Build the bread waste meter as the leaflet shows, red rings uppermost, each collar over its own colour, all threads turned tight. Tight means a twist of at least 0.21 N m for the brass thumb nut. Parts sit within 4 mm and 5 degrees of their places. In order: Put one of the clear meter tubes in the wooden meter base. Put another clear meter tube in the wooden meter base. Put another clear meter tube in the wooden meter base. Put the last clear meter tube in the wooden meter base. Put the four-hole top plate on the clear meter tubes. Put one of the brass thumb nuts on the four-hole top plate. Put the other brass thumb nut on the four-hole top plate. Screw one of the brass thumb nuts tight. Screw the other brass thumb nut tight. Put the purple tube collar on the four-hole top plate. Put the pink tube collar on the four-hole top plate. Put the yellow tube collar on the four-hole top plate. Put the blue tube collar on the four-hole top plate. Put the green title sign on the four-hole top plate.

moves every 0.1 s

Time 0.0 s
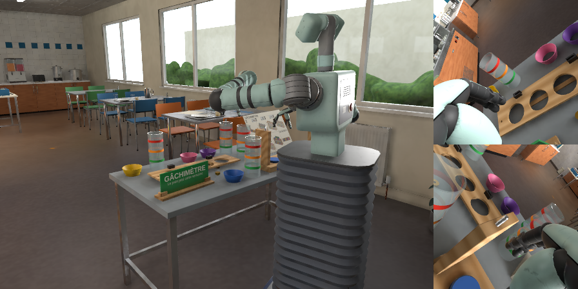C515 R591595698500600500416500554081t513490603i518589604m503590605e680576684 L516569649500600500584500446081t513510603i518411604m503410605e503543571

R500498499 L500498498
R500496499e503490504 L501496498e499491499
R501489498e508471510 L501489499e498474497
R501482498e509456513 L501481498e499460496
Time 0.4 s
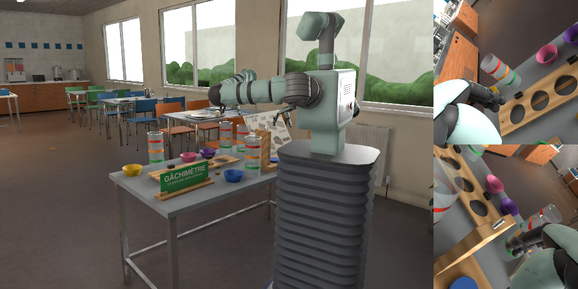C515 R591592698500600500416500554081t513490603i518589604m503590605e682570686 L516566649500600500584500446081t513510603i518411604m503410605e503537570

R501476498e507450513 L501476497e500455495
R501471498e505448513 L501472498e502455496
R500474498e503454510 L500474499e502461497
R499478499e502461506 L499477499e502467498
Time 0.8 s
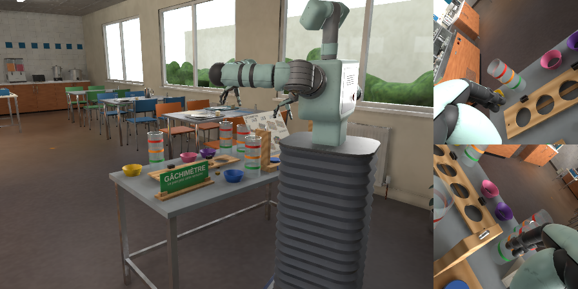C515 R591581697500600500416500554081t513490603i518589604m503590605e684548692 L516555649500600500584500446081t513510603i518411604m503410605e503518569

R499479499e502465504 L499479499e502470498
R500477499e502462504 L500478498e502468498
R501477499e501460505 L500478498e502467498
R501481499e500463505 L500481498e502470499
